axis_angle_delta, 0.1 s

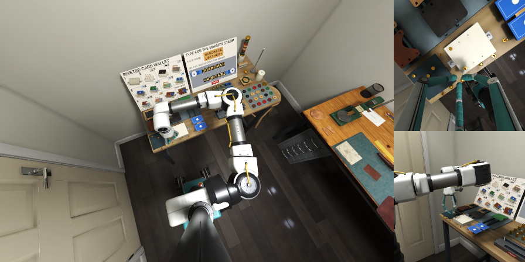R 442 58 57, 5 0 -100, -87 -48 -5, 13, tips 0 -13 199, 11 6 199, -11 6 199. Camera 107 -23 968, 34 -11 -93, -30 -95 0

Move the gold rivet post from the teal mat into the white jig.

position: -1.8 3.8 0.0; rotation: 0.14 -0.43 -0.89 10.7; gripper: 1.4; thumb: 0.0 0.1 0.0; index: 0.0 0.0 0.0; middle: 0.0 0.0 0.0
